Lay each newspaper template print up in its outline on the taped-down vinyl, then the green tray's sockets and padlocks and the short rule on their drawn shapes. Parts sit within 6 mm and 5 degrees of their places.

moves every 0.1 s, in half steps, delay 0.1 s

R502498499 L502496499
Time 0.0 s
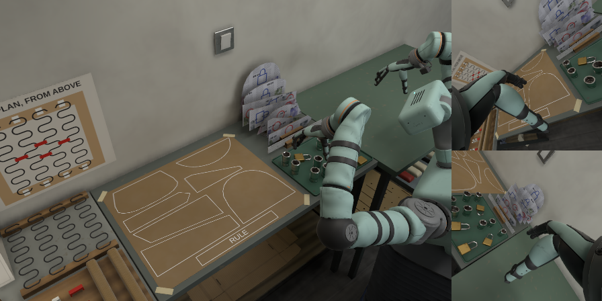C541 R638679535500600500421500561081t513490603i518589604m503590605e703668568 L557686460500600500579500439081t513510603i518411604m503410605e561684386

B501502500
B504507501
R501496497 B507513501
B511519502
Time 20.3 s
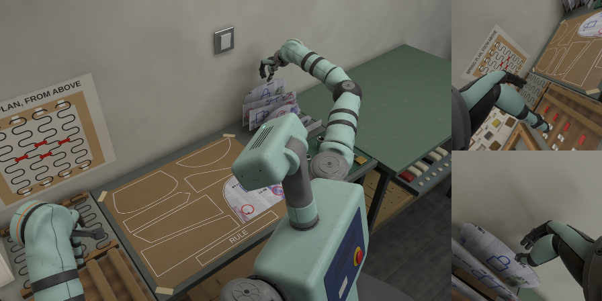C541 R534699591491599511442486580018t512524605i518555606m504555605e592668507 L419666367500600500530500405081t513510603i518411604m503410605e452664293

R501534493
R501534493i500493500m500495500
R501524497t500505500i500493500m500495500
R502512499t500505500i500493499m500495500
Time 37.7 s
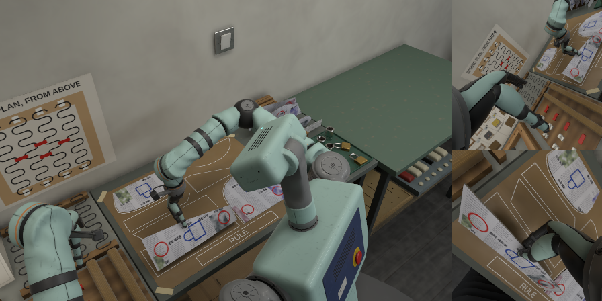C541 R461733430542571444457570557000t513533605i517543606m504544605e512670487 L418666367500600500530500405081t513510603i518411604m503410605e452664293

hold
hold
R503498501500500500500
hold
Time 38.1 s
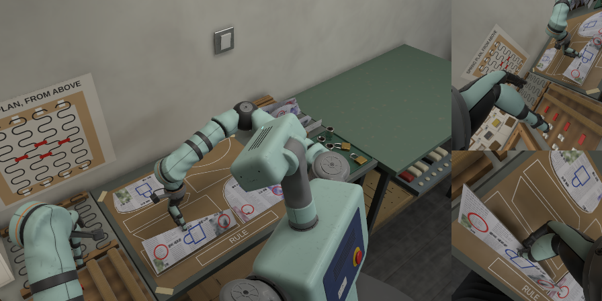C541 R460735430542571443458571557000t513533605i517543606m504544605e511672487 L418666367500600500530500405081t513510603i518411604m503410605e452664292

hold
R503496501
R504496502
R505496504
hold
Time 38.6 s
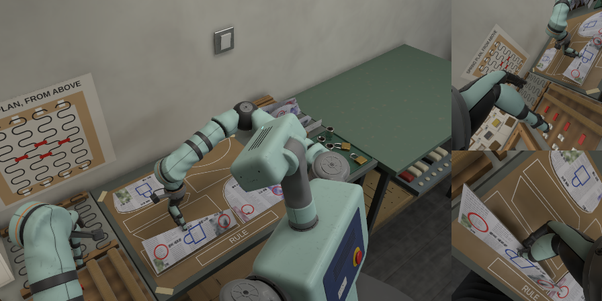C541 R461735430542571443458571557000t513533605i517543606m504544605e511672487 L418666367500600500530500405081t513510603i518411604m503410605e452664293

hold
hold
R500514504504504500500
R499530510512506500500
R494538517516504507500
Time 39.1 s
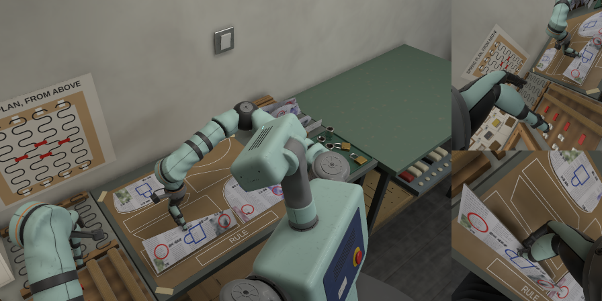C541 R460736431541571443459570558000t513533605i517543606m504544605e511672487 L418666367500600500530500405081t513510603i518411604m503410605e452664293

R490538519519502512500
R494528513516500512500
R498518505509500508500
R501508502505500504500
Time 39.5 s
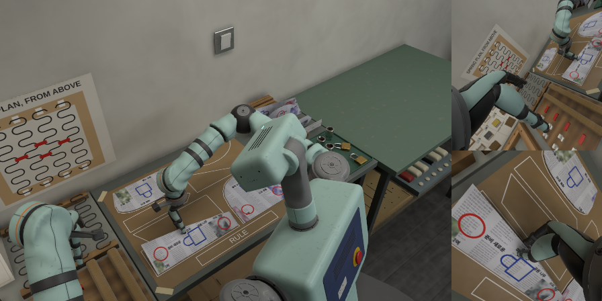C541 R458744434536580452456560567000t512532605i517545606m504544605e509674486 L418666367500600500530500405081t513510603i518411604m503410605e452664293

R503502501504500502500
hold
hold
R503496501500500500500
